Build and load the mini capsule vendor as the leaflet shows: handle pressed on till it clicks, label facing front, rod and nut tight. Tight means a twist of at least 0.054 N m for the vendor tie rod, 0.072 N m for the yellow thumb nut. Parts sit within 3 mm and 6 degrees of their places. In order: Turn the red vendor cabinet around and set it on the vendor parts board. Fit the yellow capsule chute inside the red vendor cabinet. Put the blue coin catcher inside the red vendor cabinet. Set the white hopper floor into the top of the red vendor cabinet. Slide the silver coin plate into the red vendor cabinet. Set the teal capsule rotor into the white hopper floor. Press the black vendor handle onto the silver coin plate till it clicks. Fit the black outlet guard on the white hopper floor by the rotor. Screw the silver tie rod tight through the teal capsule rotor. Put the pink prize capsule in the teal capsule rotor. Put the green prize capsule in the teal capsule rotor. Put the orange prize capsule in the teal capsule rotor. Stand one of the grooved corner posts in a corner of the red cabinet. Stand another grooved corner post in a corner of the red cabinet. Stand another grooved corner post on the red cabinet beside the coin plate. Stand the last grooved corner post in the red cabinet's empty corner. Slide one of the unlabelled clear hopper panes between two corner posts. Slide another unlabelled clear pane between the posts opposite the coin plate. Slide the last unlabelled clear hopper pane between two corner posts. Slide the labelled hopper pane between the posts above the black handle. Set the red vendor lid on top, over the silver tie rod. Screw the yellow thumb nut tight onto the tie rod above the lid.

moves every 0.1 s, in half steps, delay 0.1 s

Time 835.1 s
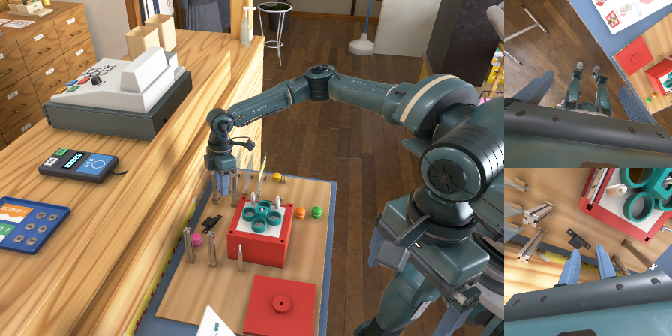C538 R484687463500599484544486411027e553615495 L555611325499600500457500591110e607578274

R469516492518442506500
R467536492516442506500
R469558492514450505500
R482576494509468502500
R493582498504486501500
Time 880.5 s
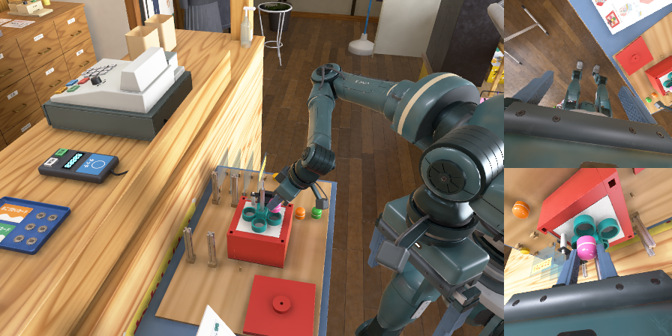C538 R521681443459587527446501416030e559616499 L555611325499600500457500590110e607578274

R500508500e498498499
hold
hold
hold
R498512499
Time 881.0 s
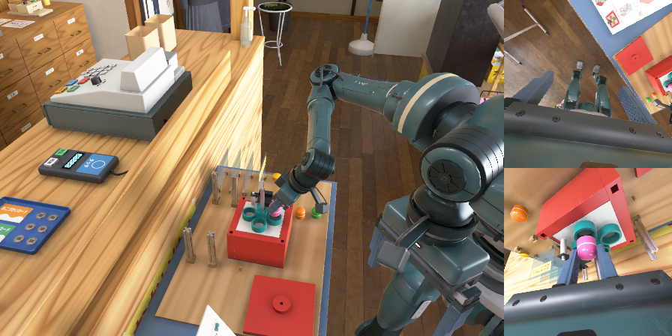C538 R521683443459587527446500416030e559617499 L555611325499600500457500590110e607578274

R498524499502502499500
R499528498
R500524500
R500514500
R500506500
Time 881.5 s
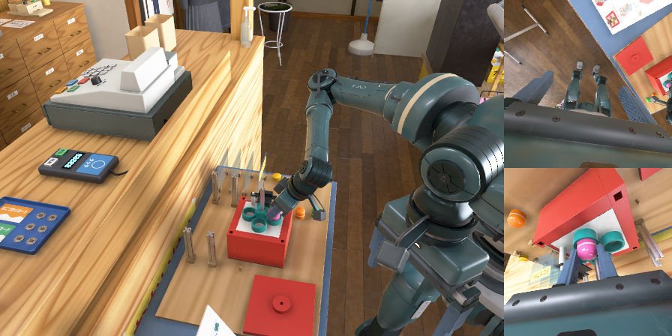C538 R521688443460587528445502417030e558620498 L555611325499600500457500591110e607578274

hold
R500500500
R500500500500500500514
R500500500500500500510
hold
hold
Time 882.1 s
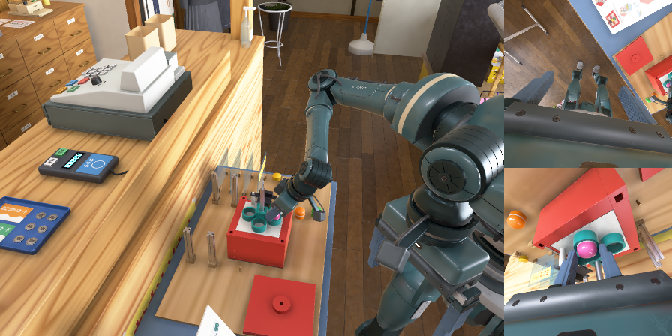C538 R521689443460587528445501416041e558620497 L555611325499600500457500591110e607578274

R500496500
R502478501
R505458503499500498500
R515448510496498493500
R526450520492496486500
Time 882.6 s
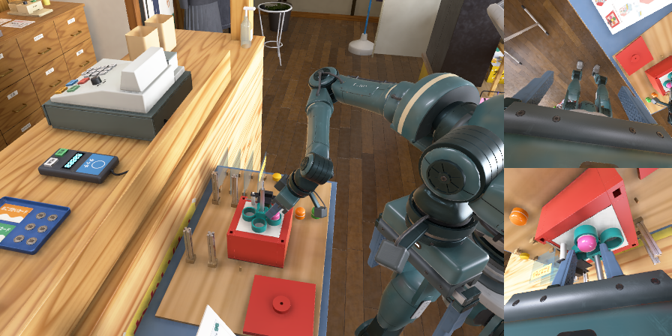C538 R521684443460587528445501416040e558618498 L555611325499600500457500590110e607578274

R542472534487494476500
R559498544483490467506
R577524554479488460500
R587540563477488452500
R590546567474488451500
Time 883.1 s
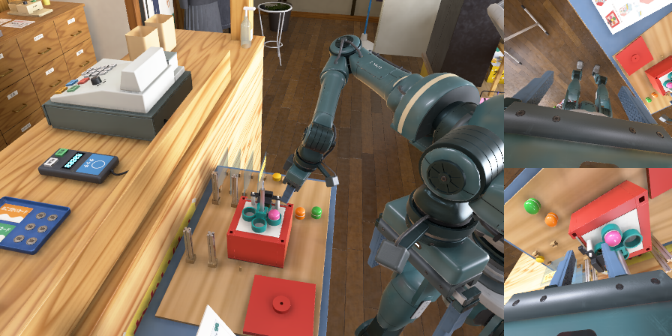C538 R534680452481597514451503413046e573596507 L555611325499600500457500591110e607578274

R587548563473490453500e544448501
R578554558476490459500e521478501
R564560545480490466500
R541568528487494476500
R520570513493498489500
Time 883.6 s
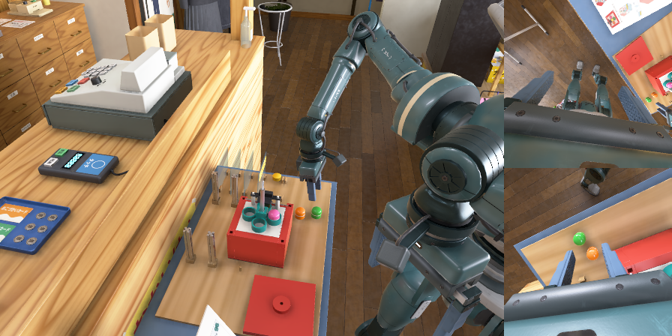C538 R555693468519598492460500408046e582585508 L556611325499600500457500591110e607577274

R507562504497498497500
R502546501
R500526500502500499500
hold
hold
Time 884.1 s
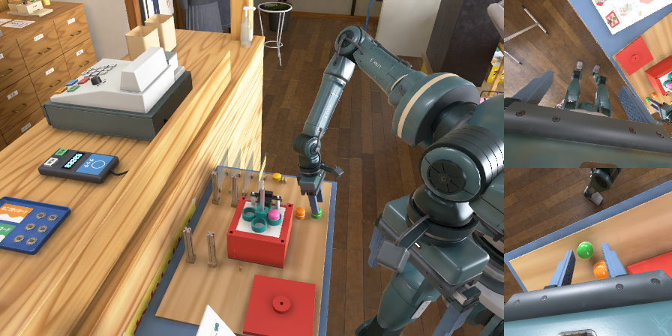C538 R558707470524597489461499408046e575593508 L555611325499600500457500590110e607578274

hold
hold
Re493494496
Re485492492
Re483490490
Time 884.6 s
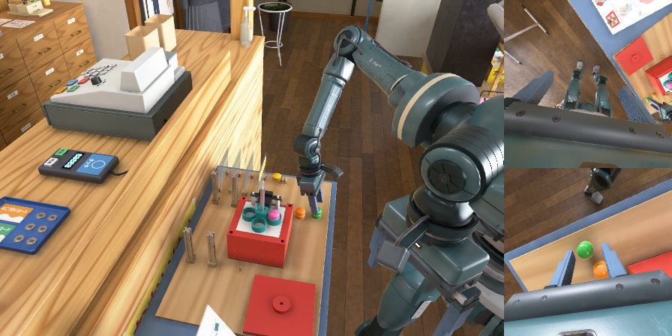C538 R558707470524597490461500408046e575593508 L555611325499600500457500590110e607578274

R500500500e485490492
Re485488492
Re483488490
Re480486489
R500500500e480488487
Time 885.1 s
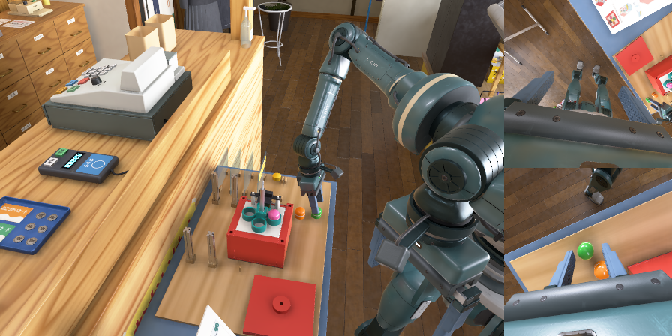C538 R558707470524597490461500408046e570590505 L555611325499600500457500591110e607578274

Re480488487
Re482486488
Re479486485
Re474488480
R502500499e474484480
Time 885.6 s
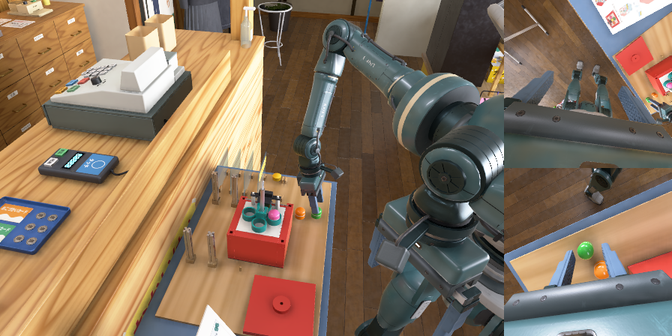C538 R558707470524597490461500408046e565587502 L555611325499600500457500590110e607578274

Re484490488
hold
hold
R502512508
R503526512
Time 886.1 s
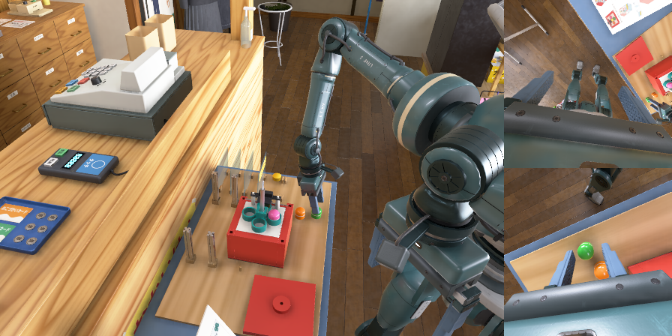C538 R558707470523597490461500408046e562585499 L555611325499600500457500591110e607578274

R503536510
R499538504
R500524500
R500508500500500500460
R500500500500500500460
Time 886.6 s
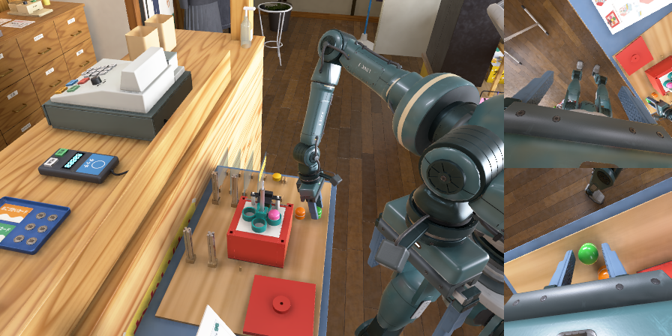C538 R559715472524597490462500408046e563593502 L555611325499600500457500591110e607578274

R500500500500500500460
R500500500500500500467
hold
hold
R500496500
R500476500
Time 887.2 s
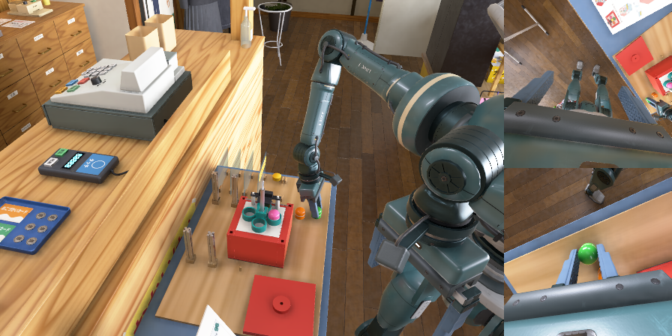C538 R559715472524597490461500408031e563593502 L555611325499600500457500590110e607578274

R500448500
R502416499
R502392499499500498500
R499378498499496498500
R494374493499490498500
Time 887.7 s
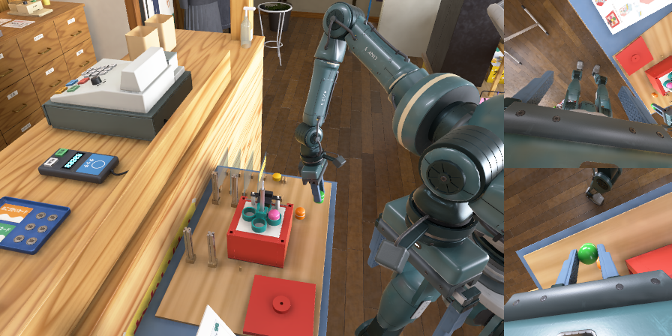C538 R558698472523597491461500408032e563574496 L555611325499600500457500590110e607578274

R478382481499474498500
R461390469498454499500
R445412459499438498500
R436432453499428498500
R430446448499424498500
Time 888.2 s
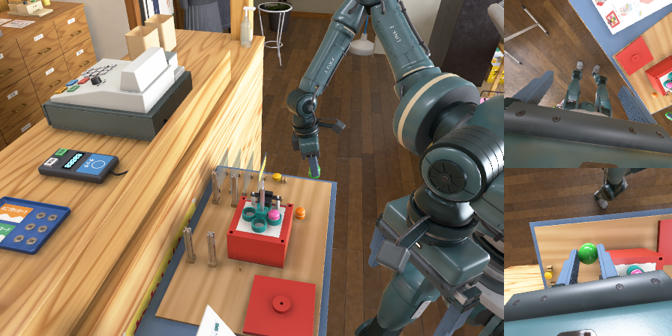C538 R549667464526597500498500400031e575555489 L556611325499600500457500590110e607578274

R428452447498424499500
R426456447500424500500
R428458449500426500500e449510472
R428456447498426501500e452500461
R428458447498426501500e455496456
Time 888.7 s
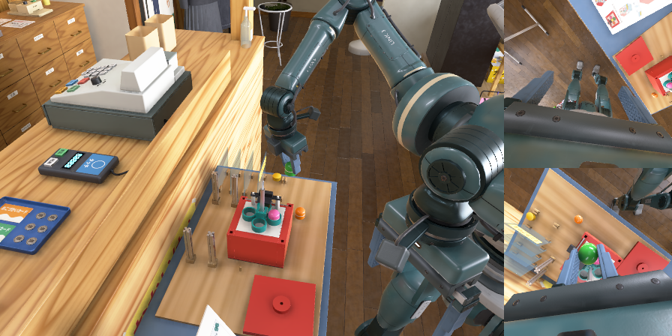C538 R530654450522596517563499422031e564559486 L555611325499600500457500590110e607578274

R430470448498430501500e457496454
R436488453500434500500
R446514461500446500500
R459538470498460501500e458528476
R474554482498476501500e463540493
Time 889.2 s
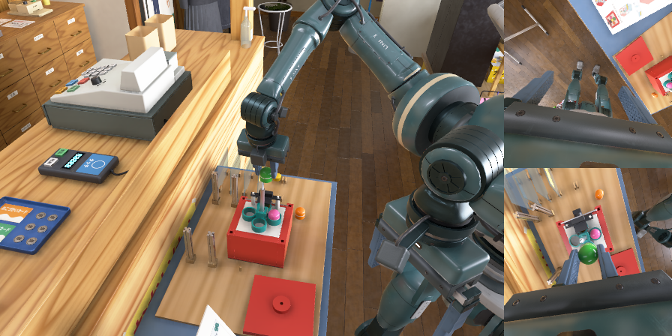C538 R513652438510596526595498469031e552559473 L555611325499600500457500590110e607578274

R488560493498488501500e470538496
R498560499
R499556498
R500556500
R500556500
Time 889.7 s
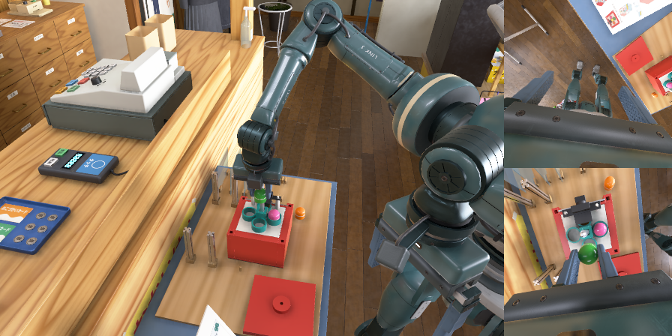C538 R511667436508596526597498478031e543567470 L555611325499600500457500590110e607578274

R500556500
R500554500
R500550500
R500542500
R500526500
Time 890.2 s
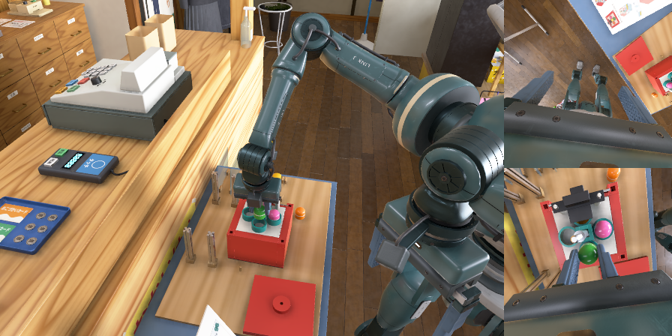C538 R511681436508596526597498478031e538574465 L555611325499600500457500590110e607578274

hold
R500500500
hold
hold
R499510496501502502500
R498522494499502504500
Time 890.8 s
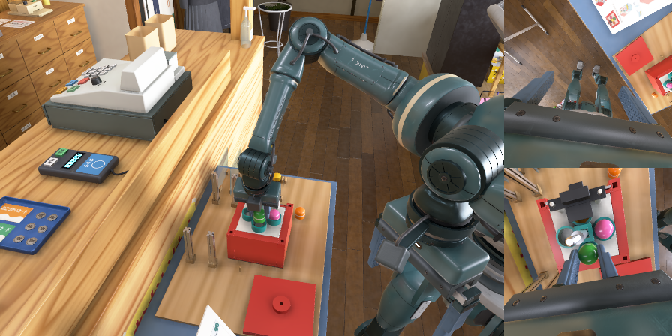C538 R511684436508596526597498478031e536575464 L555611325499600500457500591110e607578274

R498526494
R499524498
hold
R500504500
R500500500
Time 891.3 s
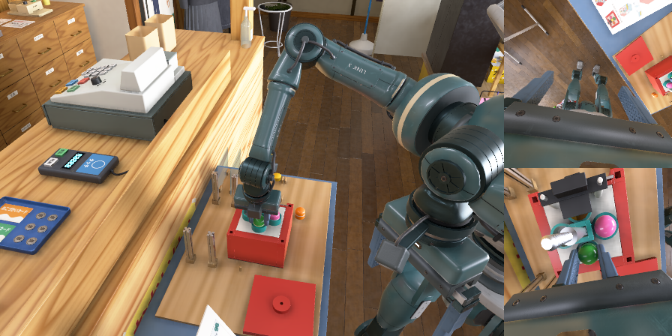C538 R511689435506597525597500477031e534578462 L555611325499600500457500590110e607578274

hold
R500500500500500500515
R500500500500500500510
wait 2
R500496500
R501476502
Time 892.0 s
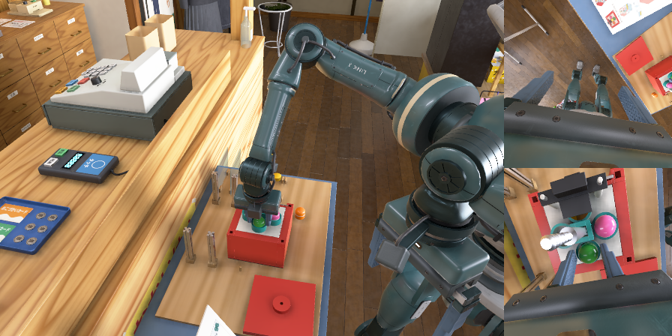C538 R511689435506597525597500477041e534578462 L555611325499600500457500590110e607578274

R501450502
R500418500
R502396499
R506388507498498501500
R514394515492496500500
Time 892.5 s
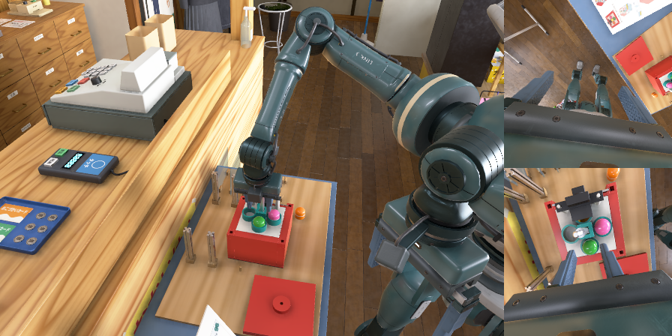C538 R511673435506597525597500477041e541569468 L555611325499600500457500590110e607578274

R527418530483492498500
R538446542475488500500
R542476542473488501500
R539498537475488500500e573554588
R535508532477488500500e569522556
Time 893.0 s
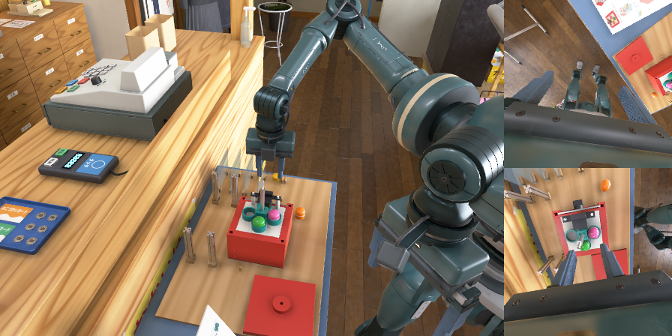C538 R518654443503600508599498484041e561571492 L555611325499600500457500591110e607578274

R535508532477488500506e572494537
R543508538473488499500e580472522
R549510545468486498500e587456510
R553512550465484499500e586458504
R556522553463484500500e578476506
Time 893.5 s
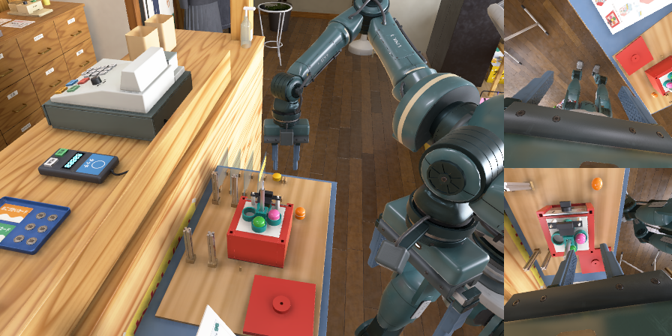C538 R529656453503599484600496496042e582568502 L555611325499600500457500590110e607578274

R560536561459482501500e571510518
R554554556461484502500
R542574542471488501500
R527588524484492500500
R513592509492494500500
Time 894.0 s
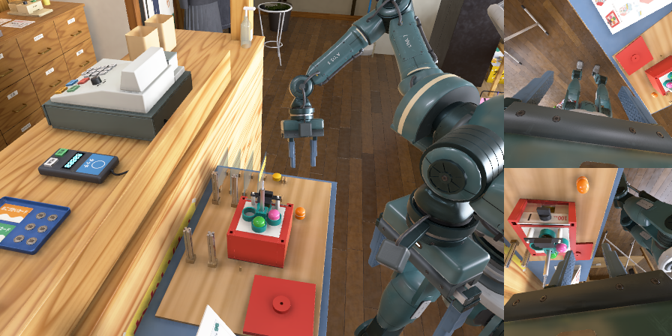C538 R543667467505588453599500510047e597572506 L556611325499600500457500591110e607578274

R505594503
R501592502
R500590500
R500590500
R500580500
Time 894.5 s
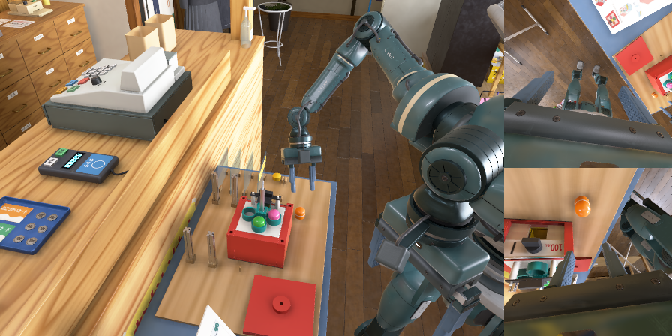C538 R544692469507586450599500513047e586586510 L555611325499600500457500590110e607578274

R499566498
R500542500
R500518500
hold
hold
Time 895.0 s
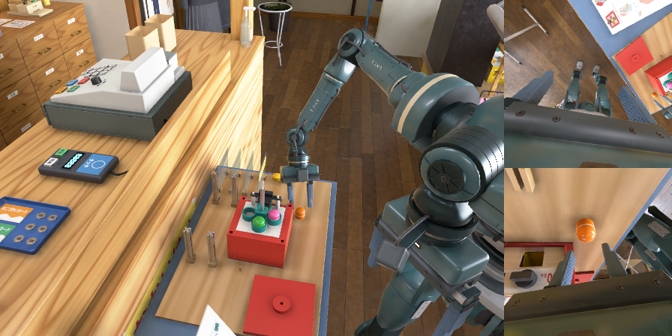C538 R545707469507587451599500513047e578595509 L555611325499600500457500590110e607578274

hold
R500510508
R502520516
R501532512
R501538504
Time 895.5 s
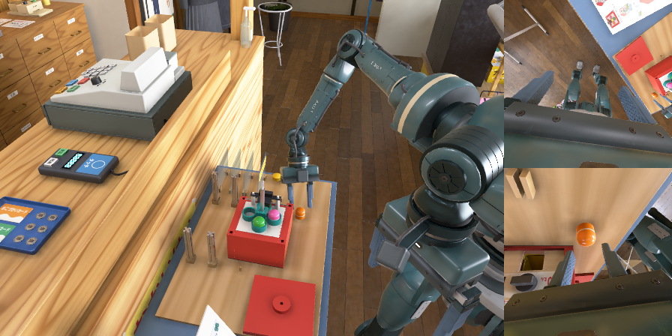C538 R545709470507587451599500513047e577596509 L555611325499600500457500590110e607578274

R500526500500502500500
hold
hold
R500500500500500500460
R500500500500500500460
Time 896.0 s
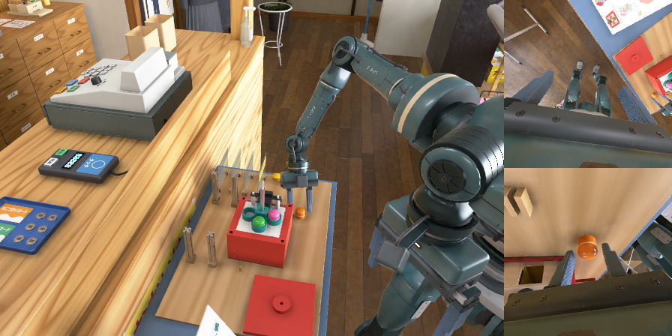C538 R545714471506587451599500512047e575600508 L555611325499600500457500591110e607578274

R500500500500500500460
hold
R500496500
R500476500
R500452500
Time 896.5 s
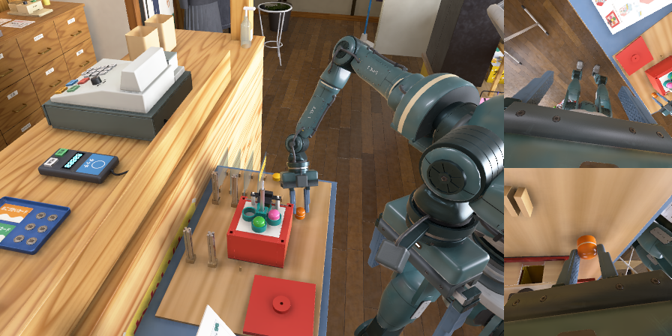C538 R545713471506587451599500512031e575599508 L555611325499600500457500590110e607578274

R501430502
R502418501
R502412501
R501410502
R500410500e549454497
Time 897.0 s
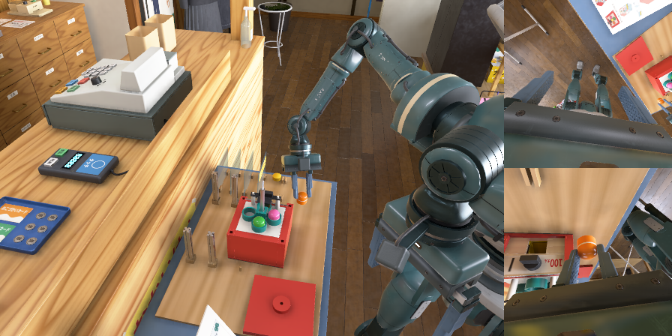C538 R545695471506587451599500512031e584587509 L555611325499600500457500590110e607578274

R502412499500498500500
R502412499
R502416501
R500430500
R500448500
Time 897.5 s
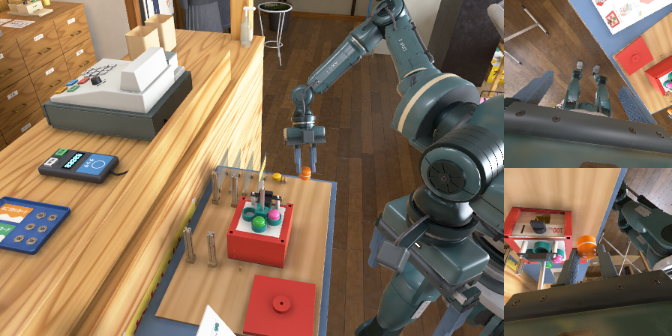C538 R545672471506587451599500513031e597574507 L555611325499600500457500590110e607578274

R500472500
hold
hold
hold
hold
Re508516506
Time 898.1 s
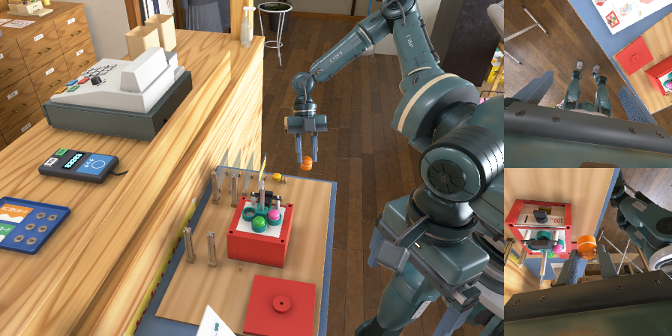C538 R545664471506587451599500512031e601571506 L555611325499600500457500591110e607578274

Re518530514
Re521536515
Re520536513
R498500501e518540512
Re517536510
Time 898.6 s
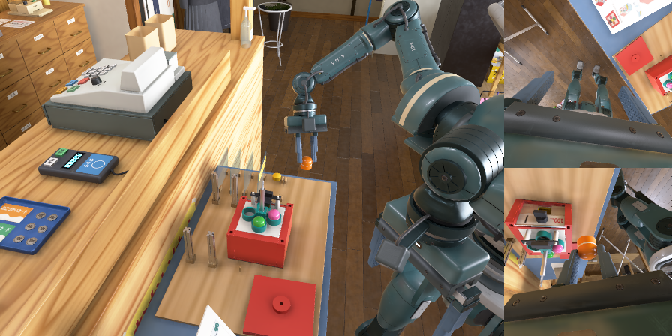C538 R545665471506587450599500512031e605578509 L555611325499600500457500590110e607578274

hold
hold
hold
R485490490500486500500
R467480478500470500500
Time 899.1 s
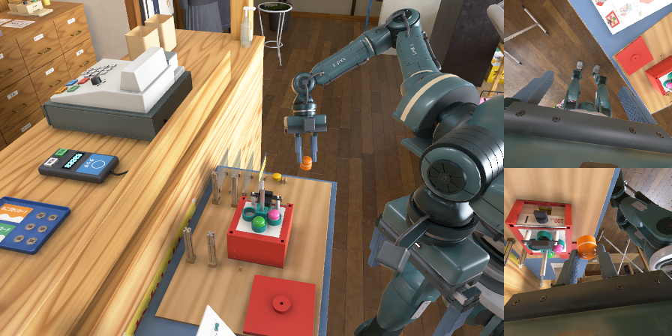C538 R545664471506587450599500512031e607583510 L555611325499600500457500590110e607578274

R447470465502452499500
R434462456502440499500
R424456450501434502500
R420454447501430502500
R418454448500428500500
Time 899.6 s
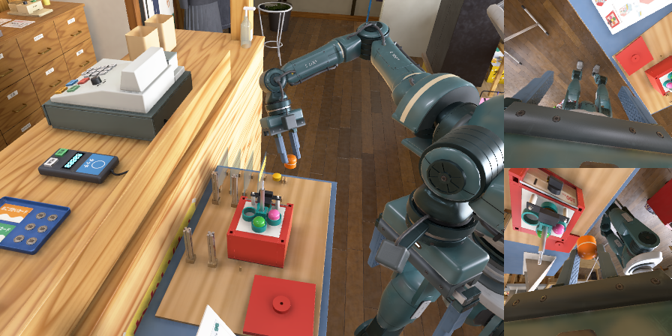C538 R531656461527587458584500554031e584593511 L555611325499600500457500590110e607578274

R418458450500430500500
R431474459501440502500e388556431
R447492465501452502500e416532435
R455506473501462502500e435506445
R463528477502468499500e452506453
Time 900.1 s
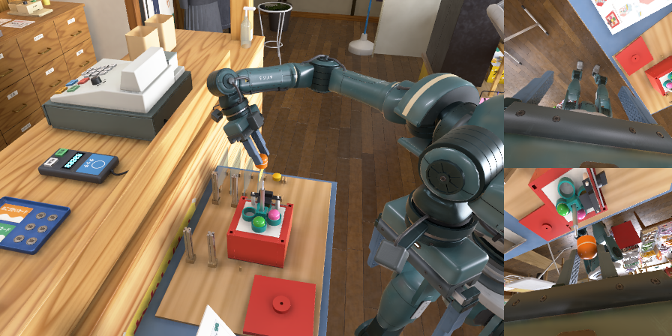C538 R512648449546586479540501591031e552610495 L555611325499600500457500591110e607578274

R469548484500476500500e465508464
R483560490500486500500
R493558496501494502500
R498558499
R500556500
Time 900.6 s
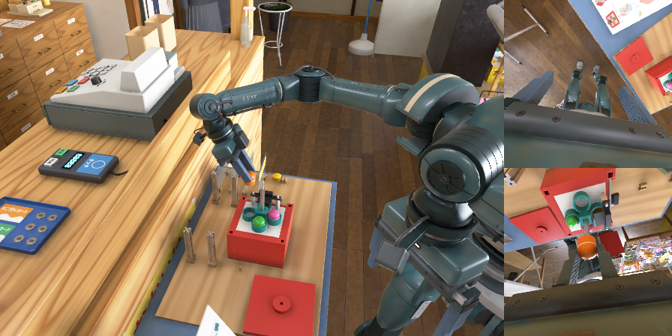C538 R505660445549586489522500597031e544613487 L555611325499600500457500590110e607578274

R500554500
R500554500
R499554498
R499552498
R500548500
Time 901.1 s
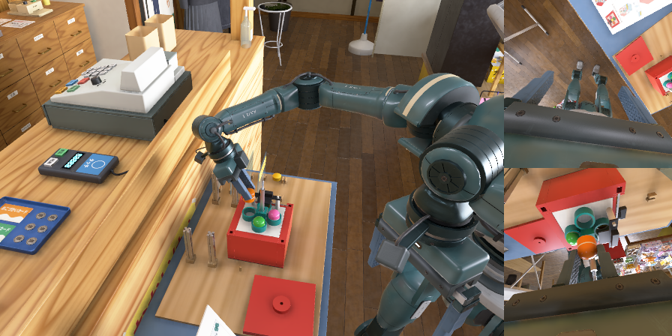C538 R505674445549586489522500597031e544617485 L555611325499600500457500591110e607578274

R500540500
R500522500
hold
hold
hold
